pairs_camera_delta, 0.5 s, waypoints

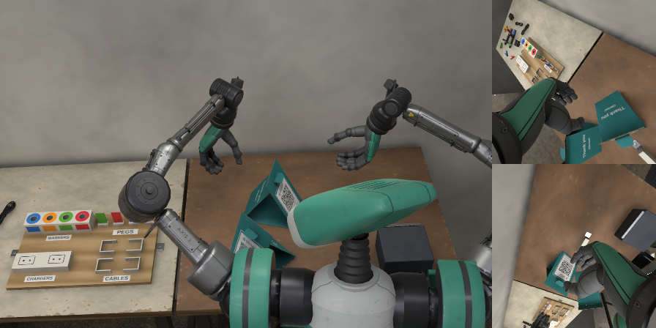R 236 -40 1505, -85 21 49, 49 68 54, 41, tips 15 19 124, 21 75 125, 4 75 125, -12 75 122, -28 77 109. L -45 -4 1522, 44 77 46, 85 -20 -48, 41, tips 15 -19 124, 21 -75 125, 4 -75 125, -13 -75 121, -27 -78 110. Base. Camera 1247, -7 -72 -69

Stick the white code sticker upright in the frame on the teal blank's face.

R: position x=+0 y=+0 z=+0 grip=+1 thumb thumb_x=+0 thumb_y=+0 thumb_z=+0 index index_x=+0 index_y=+0 index_z=+0 middle middle_x=+0 middle_y=+0 middle_z=+0 ring ring_x=+0 ring_y=+0 ring_z=+0 little little_x=+0 little_y=+0 little_z=+0 | L: position x=-20 y=+0 z=-4 rotation rx=-0.1 ry=-0.2 rz=+0.3 grip=+1 thumb thumb_x=+0 thumb_y=+1 thumb_z=+0 index index_x=+0 index_y=+0 index_z=+0 middle middle_x=+0 middle_y=+0 middle_z=+0 ring ring_x=+0 ring_y=+0 ring_z=+0 little little_x=+0 little_y=+0 little_z=+0 | base forward=+0 left=+0 turn_left=+0.0
